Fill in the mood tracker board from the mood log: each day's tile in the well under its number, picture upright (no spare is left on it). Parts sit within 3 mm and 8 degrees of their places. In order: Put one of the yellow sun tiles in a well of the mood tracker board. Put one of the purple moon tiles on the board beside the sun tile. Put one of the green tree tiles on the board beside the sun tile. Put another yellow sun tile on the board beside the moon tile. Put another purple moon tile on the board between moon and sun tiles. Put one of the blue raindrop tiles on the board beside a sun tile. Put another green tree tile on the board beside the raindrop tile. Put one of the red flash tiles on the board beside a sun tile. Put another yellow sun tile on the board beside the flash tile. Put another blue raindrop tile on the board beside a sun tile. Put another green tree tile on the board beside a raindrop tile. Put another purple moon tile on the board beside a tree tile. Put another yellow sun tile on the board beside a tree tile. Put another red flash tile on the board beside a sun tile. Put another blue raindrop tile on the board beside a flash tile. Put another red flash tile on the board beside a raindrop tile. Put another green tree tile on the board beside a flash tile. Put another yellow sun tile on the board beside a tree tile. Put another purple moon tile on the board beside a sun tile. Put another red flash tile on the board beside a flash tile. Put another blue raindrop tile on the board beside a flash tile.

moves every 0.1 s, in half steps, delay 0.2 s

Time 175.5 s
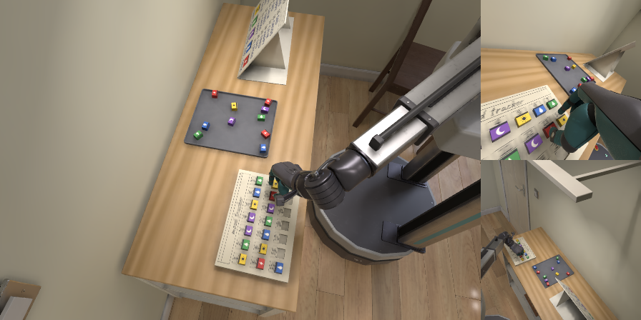C561 R522694331482598493474502597013t515526622i515570623m506536587r491531578l482532571e563641322

R494500574501538492500
R496500574501538492500
R496500574501536494500
R494502574501536494500
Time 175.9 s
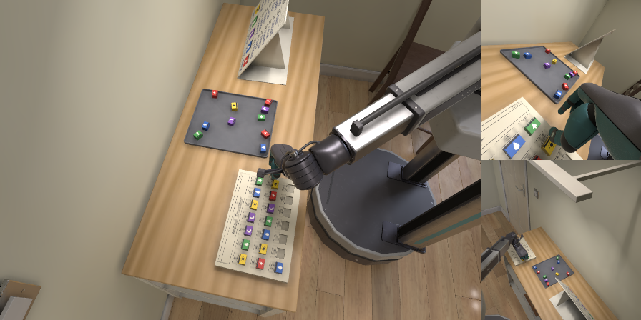C561 R521694347486599499503502600013t515526622i515570623m506536587r491531578l482532571e554640331

R494500574501538494500
R494500574499538492500
R494500574499536492500
R494500574499536494500
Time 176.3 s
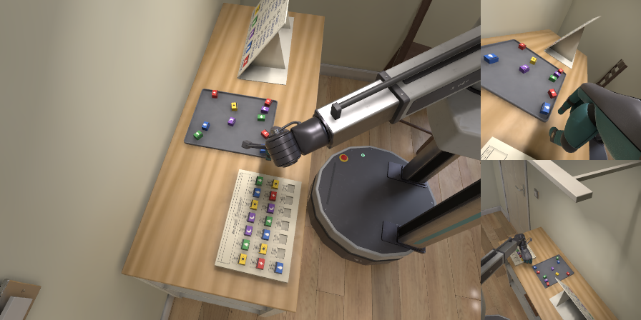C561 R520694365491600502534501594013t515526622i515570623m506536587r491531578l482532571e542640346

R495510570499538496500
R496522564499538494500
R497526554497536494500
R496522544497534496500
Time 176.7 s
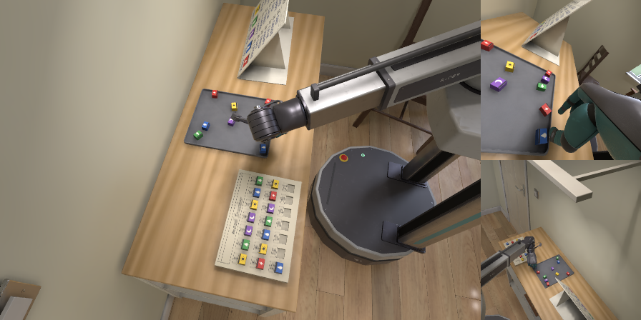C561 R520696378495600502556501583013t515526622i515570623m506536587r491531578l482532571e535641357

R498516532499530496500
R497514520499522496500
R498510512498512498500
R499506508
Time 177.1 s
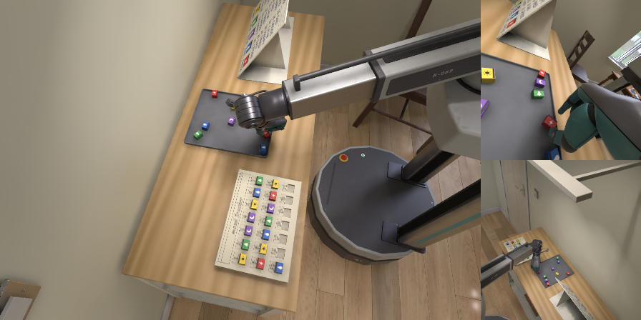C561 R519700386499600501574500567013t515526622i515570623m506536587r491531578l482532571e527645368

R499502504500502500500
hold
hold
R500506500
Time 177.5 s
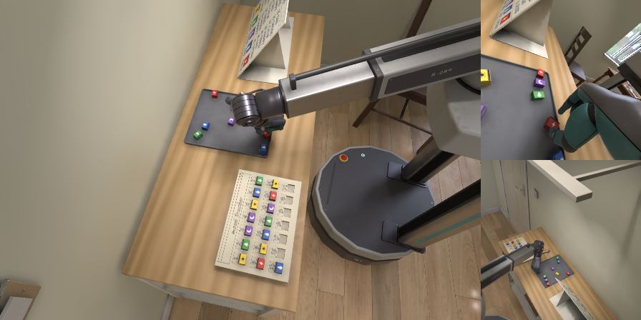C561 R519702387500600500577500564013t515526622i515570623m506536587r491531578l482532571e525647371

R500510498
R500514500
R500516502t500501500i500501500
R500514502t500505500i500498500
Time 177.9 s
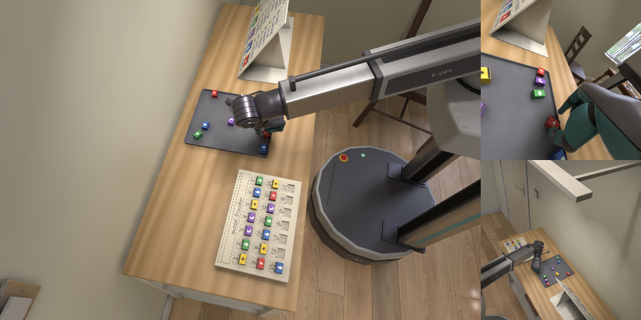C561 R519703387500600501577500564013t515526622i515570623m506536587r491531578l482532571e525648370

R500510502
hold
Rt500503500i500497500
Rt500503500
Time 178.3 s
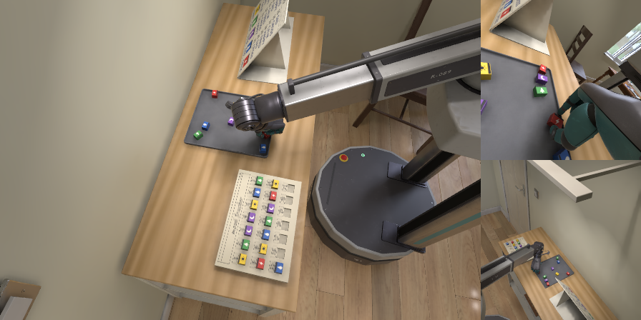C561 R519706387500600501577500564008t515530622i515568623m506536587r491531578l482532571e525650370

Ri500497500
Rt500503500i501496499
Rt500503500i501495499
Rt500502500i500497500
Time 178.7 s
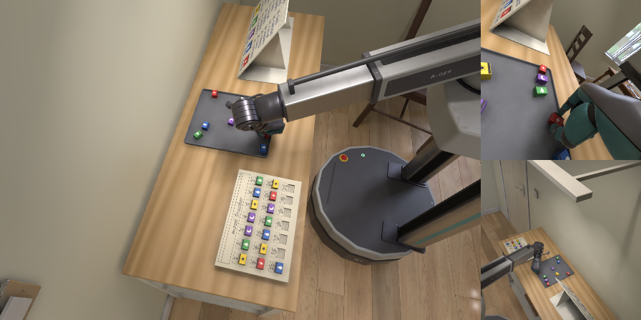C561 R519706387500600500577500564004t515532622i515566623m506536587r491531578l482532571e525650370

Rt501508497i501493499m500499498r500499497l501500498
Rt501513495i501487497m500498496r500499496l502499496
Rt501514494i502485496m500498496r500499496
Rm500498496r500499496l502500496
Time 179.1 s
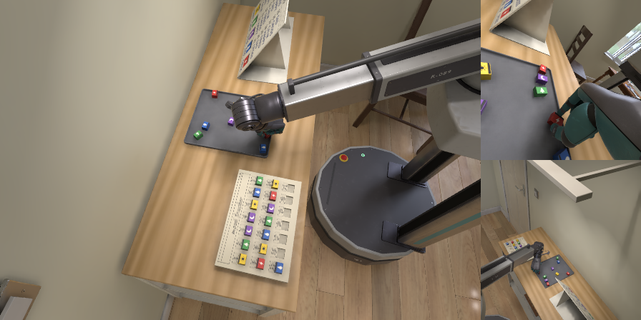C561 R519706387500600500577500564002t516533622i516564623m506536586r491531577l482532569e525650370

Rt501514495m500498496r500499496l502500496
Ri502486497m501499496r500499496
Rt502514495m501499496r500499496l501499496
Rm500499496r500499496l500499496
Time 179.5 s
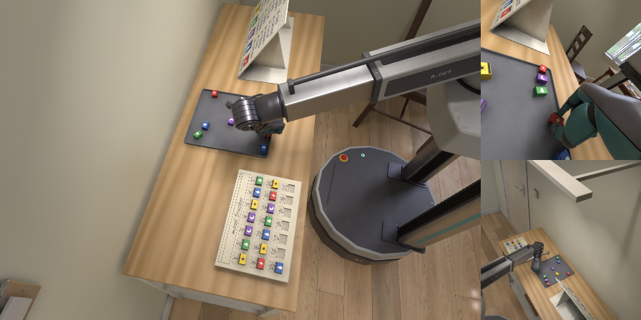C561 R519706387500600500577500564000t515533621i516563622m506533581r492530573l483531564e525650370

R500498502m500499496r500499496
R500492502m500499496r500499496l500500497
R498482502m500499496r500499496
R498472498500494500500
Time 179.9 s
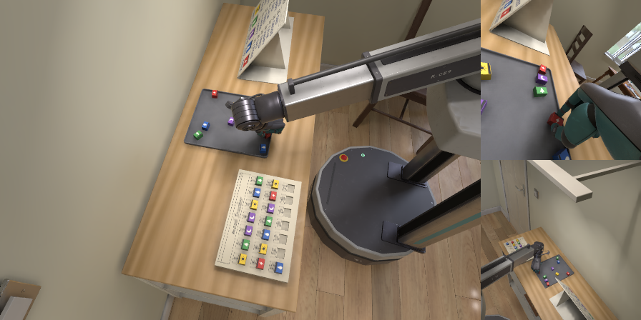C561 R519706387500600500577500564000t515533621i516563622m507532576r492528569l483530560e525650370

R501468494500488500500i502487497m500500497r500500497l501501499
R502468484500478500500
R502470472498468500500
R501476458500462500500m500501498r500501498
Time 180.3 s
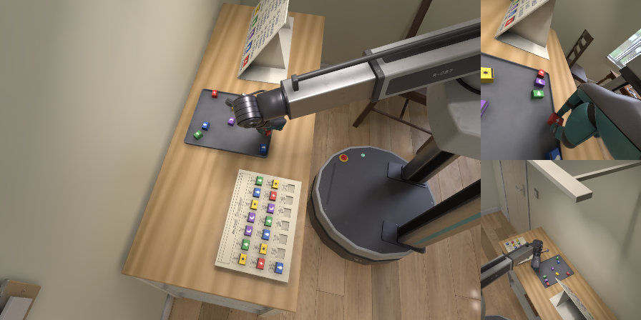C561 R520700386500600501573500569000t515533621i516563622m507532572r492528566l483531557e526646369

R502482450500462500500
R503486442500464500500
R504490438500464500500
R502494436500462500500
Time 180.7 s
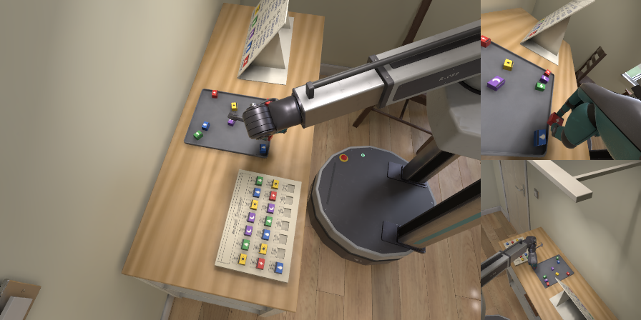C561 R520695376500600500551500586000t515533621i516563622m507533570r492529565l484531557e532641358

R502498436498462500500
R504500436498464500500
R504500436498464500500
R504500438500464500500
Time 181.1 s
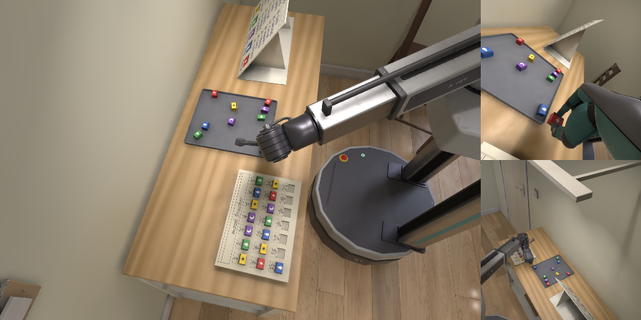C561 R521694359500600500522500598000t515533621i516563622m507533570r492529565l484531557e542640341

R504500438500464500500
R502500438498462500500
R502500436498462500500
R504500436498464500500
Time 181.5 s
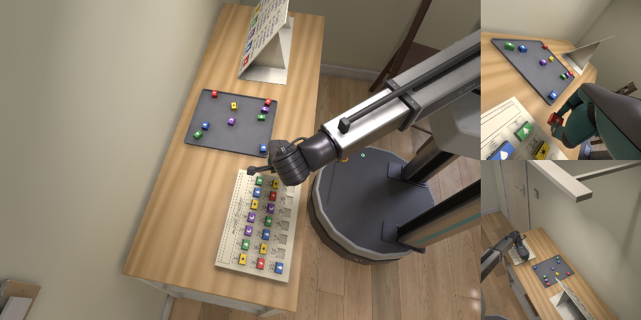C561 R522694347500600501497499600000t515533621i516563622m507533570r492529565l484531557e547640332

R504500436498464500500
R504500438498462502500
R502500438498462502500
R502500438500464500500
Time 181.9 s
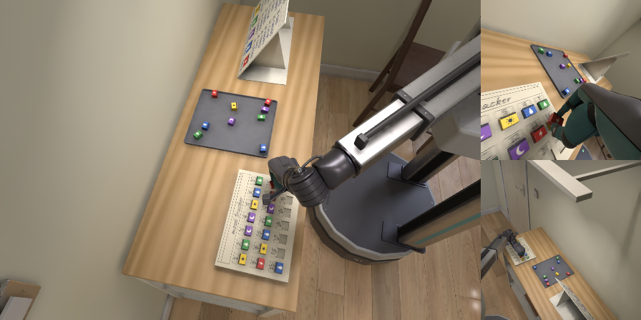C561 R523694330500600501466500594000t515533621i516563622m507533570r492529565l484531557e556639320

R504500436500464500500
R504500436498464500500
R502498438498462500500
R502498438498462500500
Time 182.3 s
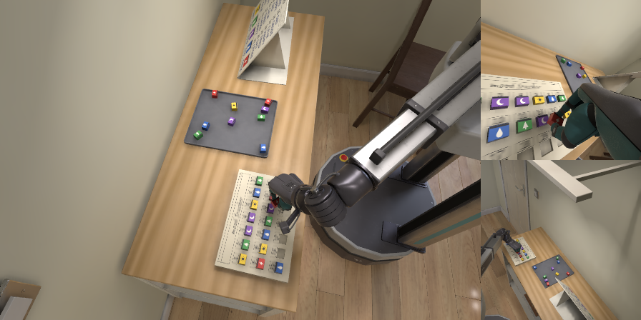C561 R524694318500600501444499583000t515533621i516563622m507533570r492529565l484531557e561640313

R504500438498464500500
R504500436498464500500
R502500438498462500500
R501506442498462500500
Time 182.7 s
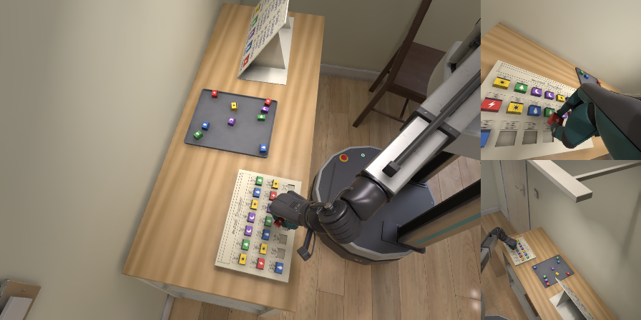C561 R525694302500600501421500562000t515533621i516563622m507533570r492529565l484531557e567640304

R502512450498464500500
R503518460498464500500
R502520470498466500500
R501518480498474500500
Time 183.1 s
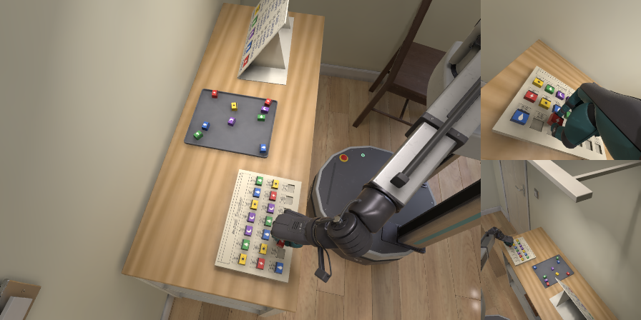C561 R526696291500600501409500540000t515533621i516563622m507533570r492529565l484531557e570641300

R500516488498480500500
R499510496
R498504500498496500500
R500502502
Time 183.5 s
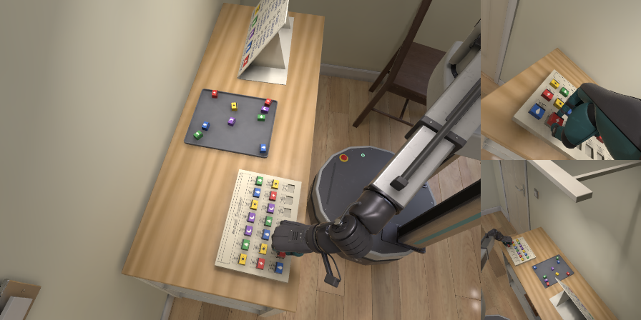C561 R526700286500600501403500523000t515533621i516563622m507533570r492529565l484531557e571644301

hold
hold
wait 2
R498502504500500502500
R498504504
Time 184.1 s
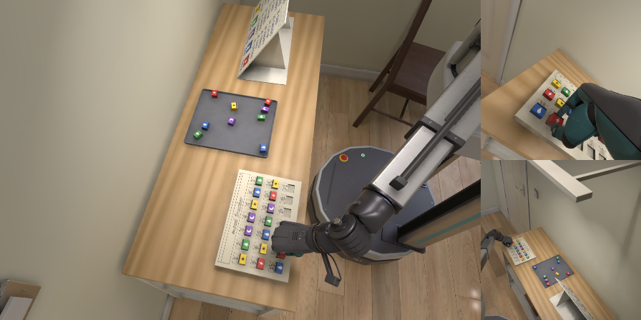C561 R526700286500600501402500522000t515533621i516563622m507533570r492529565l484531557e571645301

R498506502
R498508502t502511496i501491498
R498510502t501504499i501497499r500500499
R499510504t500499500i500501500r500500501
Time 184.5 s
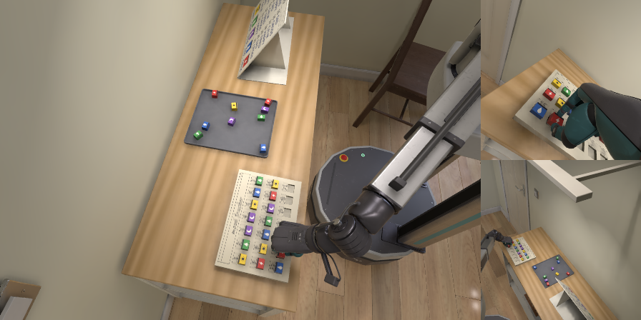C561 R526701286499600501402499522000t515533621i516563622m507533570r492529565l484531557e571646301

R499506504r499500500
Rt500499500r500500499
R498500502t500499500i500501500r500500499
Rt500497500i499503501
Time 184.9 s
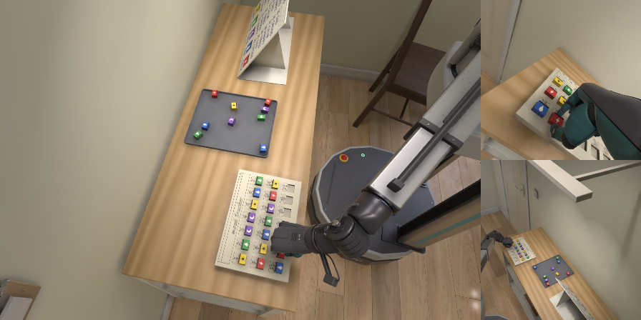C561 R526703286499600501402499522003t515531622i516565622m507533570r492529566l484531557e571647301

Rt500493500i499507501m500500504r500500503l500499503
Rt500491500i500509500m500501506r499501506l499500505
Ri500506500m500502511l499501510
Rm500501506l499501508
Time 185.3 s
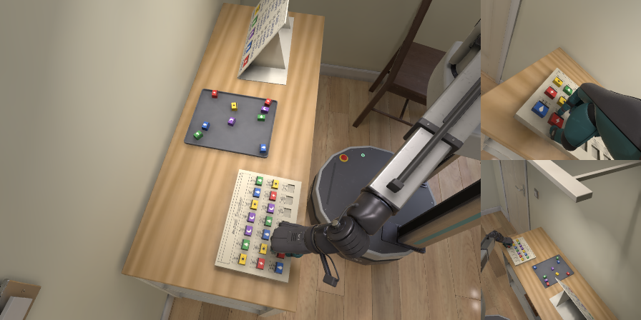C561 R526703286499600501402499522009t515527622i515569623m507533572r492528567l483531558e571648301

Rm500500507r500501503l500500504
R500498502m499501506r500501503l500501502
R500492502m499502506r500501503l500501502
R500484502m500501503r500501503l500501502
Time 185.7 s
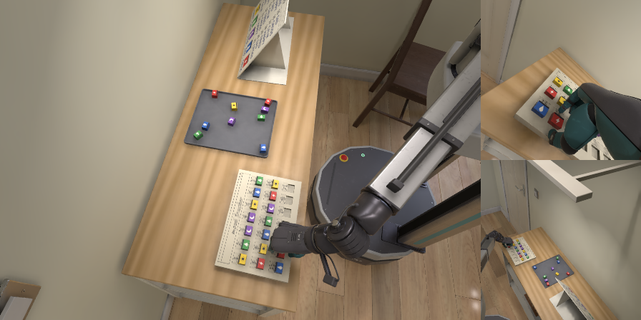C561 R526703286499600501402499522017t515522622i515573623m507534581r492530573l482531565e571648301

R497476506498504500500m500501502r500501503l500501502
R496474514498508500500t500501500m500501501l500500504
R496476530500518500500t500504500i500497500
R496478546500526500500i500496500
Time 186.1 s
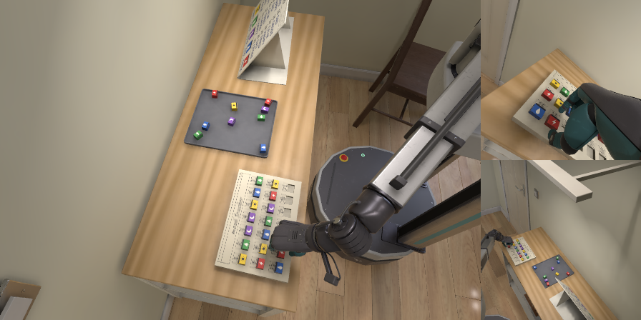C561 R526699287499600500403499524018t515521622i515574623m506535586r492531577l482532568e571645302

R495484568500530500500t500504500
R493488586500532500500t499500500i500499500
R491494600500532500500t500505499i500495499m500500499r500499498l501500499
R490498606502532498500t500501500i500498500m500500501r499500500l500501500
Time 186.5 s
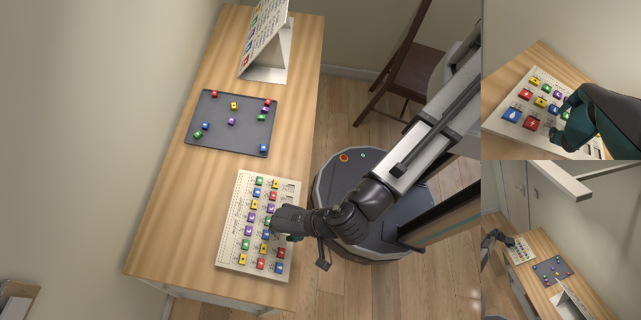C561 R525695298499600500409500542013t515525622i515570623m506536586r492531578l482532571e570641306

R490500610502532498500t500502500i500498500m500500501r500500499
R490500612502532500500t501506498i501494499m500499497r500499497l501500498
R490500612500532500500t500500501i500501500m500501500r500500499l501500501
R490500612500532500500t500502500i500498500m500500499l501500501
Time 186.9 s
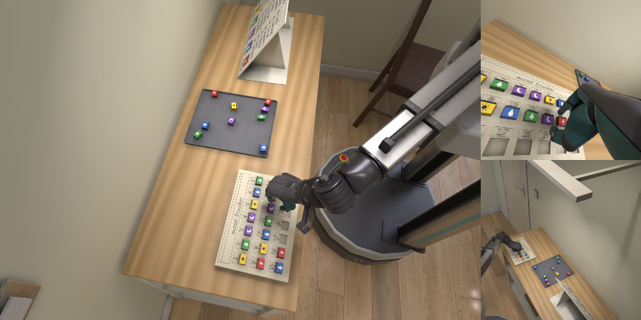C561 R523695321500600500422500563010t515527621i515568623m506536587r491531578l481533570e567640320

R490500612502532500500t500505499i500495499m500499498r500500498l501500499
R492498612502532500500t499498500i499502500m500500501r500500501l500500501
R492498612502532498500
R490500610502532498500
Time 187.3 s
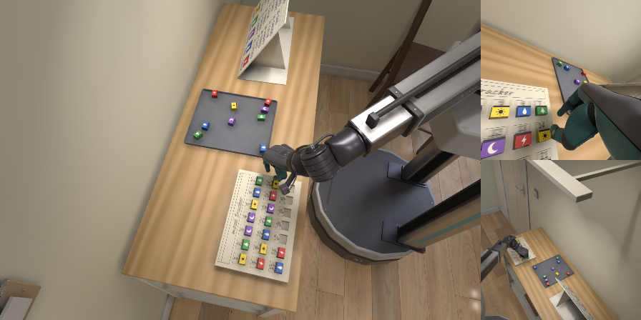C561 R521695345499600500439500579003t516532621i516563622m506536585r491531577l482532569e563640336

R488500609502532500500
R490500612500532500500
R490500612500532500500
R490500612502532500500
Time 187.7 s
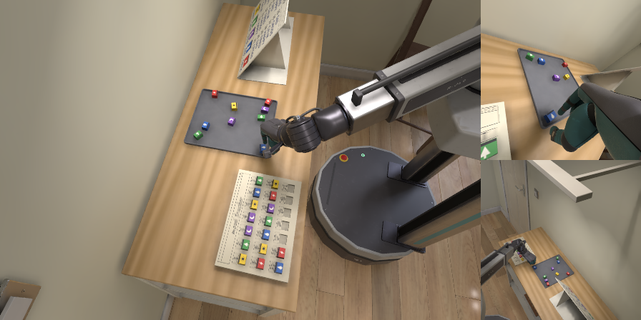C561 R519695369500600500460500592010t515527621i515568623m506536587r491531578l482532570e558639352

R491510604502532500500
R492522594502532500500
R492526580502532500500
R492522563502530500500
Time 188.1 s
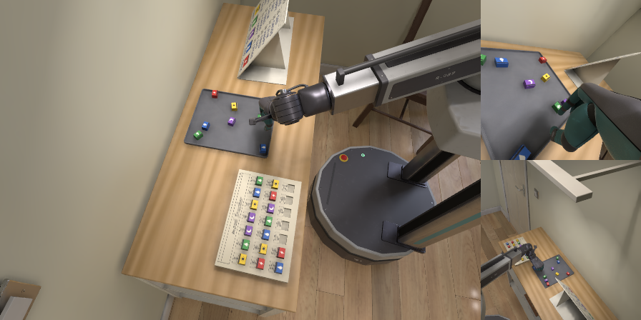C561 R517696391500600499483501599010t515527621i515568623m506536587r491531578l482532570e551640368

R494518544502524498500
R496514528500518498500
R498508518500510500500
R499506510500504500500
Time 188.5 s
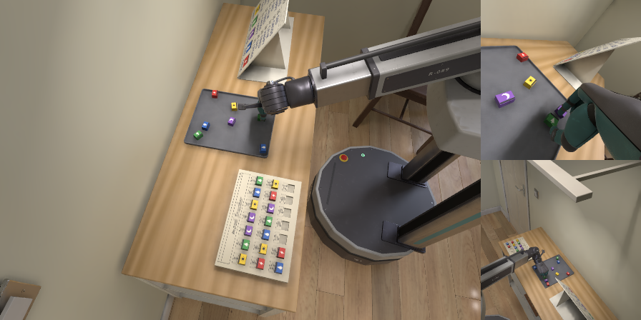C561 R516701403500600500503500600010t515527621i515568623m506536587r491531578l482532570e544645378

hold
hold
hold
R496502501500502500500
R492504501
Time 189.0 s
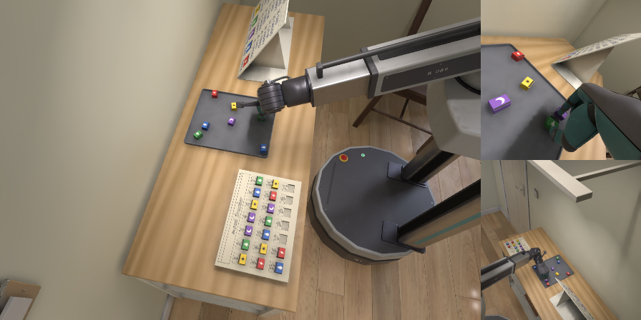C561 R516702405500600500506500600010t515527621i515568623m506536587r491531578l482532570e542646380

R492508501
R496510501
R498514502
R500516502t500501500i500501500
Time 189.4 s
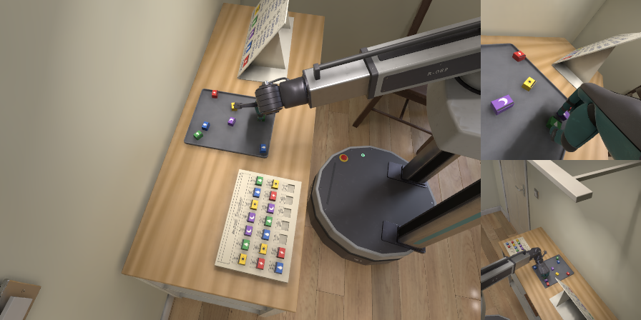C561 R515703405500600500507500600010t515527621i515568623m506536587r491531578l482532570e541647379

R499514504t500504500i500498500
R499510504
Rt500504500
Rt500503501i500497500
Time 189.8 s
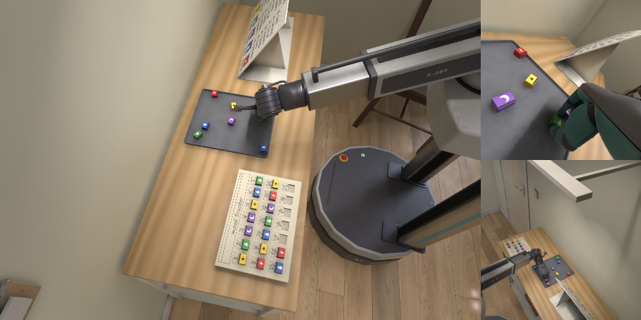C561 R515706405500600500507500600008t515529621i515567623m506536587r491531578l482532570e541649379

Rt500503501
Rt500504500
Rt500502499
Rt501507497i501493499m500499498r500499497l501500499
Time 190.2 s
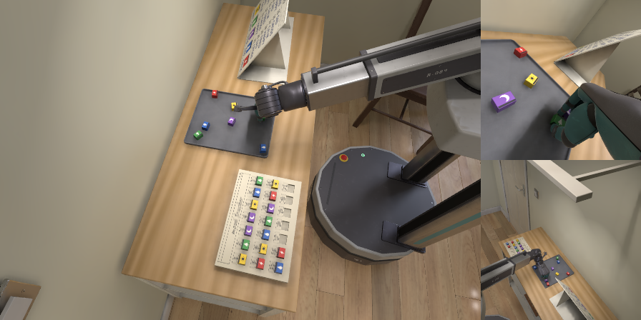C561 R515706405500600500507500600004t515532623i515565623m506536587r491531578l482532570e541650380

Rt502513495i502487497m500498496r500499496l502499496
R500492502t502515495i502485497m500498496r500499496
R500482500i502485496m500498496r500499496l502499496
R499472496500496500500t501515495m500498496r500499496l502499496
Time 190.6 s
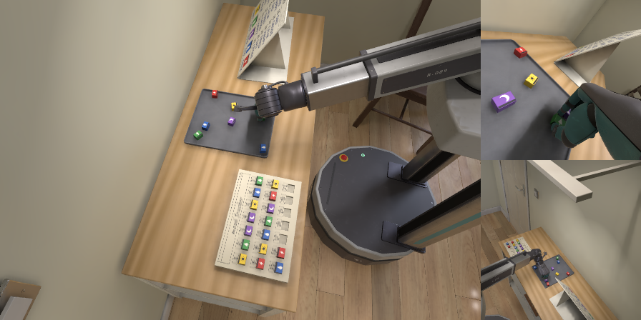C561 R515706405500600500507500600001t515534622i515564622m506535584r492531576l482531568e541650380

R499468490500490500500m500498496r500499496l501499496
R503468474500480500500m500499496r500499496l501499496
R506470456500472500500m500499496r500499496l501500497
R508476439500468500500t502515495m500499496r500499496l501500497
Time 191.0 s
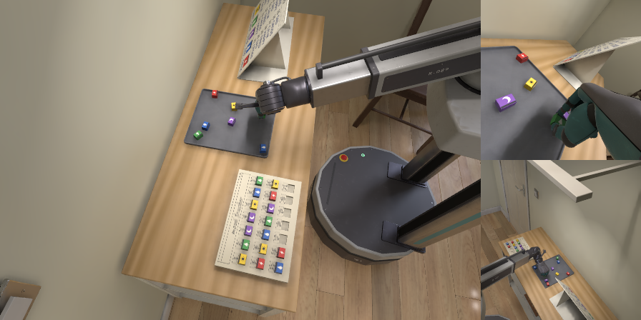C561 R515700403500600500502500600000t515534622i516564622m506533580r492529572l484530563e542645378

R510482423500468500500m500499496r500499496
R510486410498468500500m500499496r500499496
R510490405498468500500m500500496r500500496l500501499
R511496401498468500500
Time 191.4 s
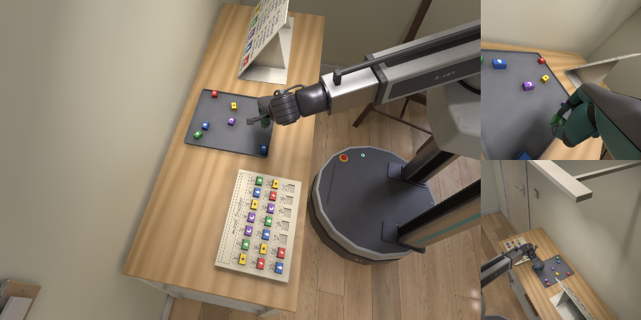C561 R517695387500600501478499598000t515534622i516564622m507532575r492528568l484530559e549641368

R511498401498468500500
R511500401498468500500m500500497r500500497l500501499
R511500403498470500500
R511500403498468500500
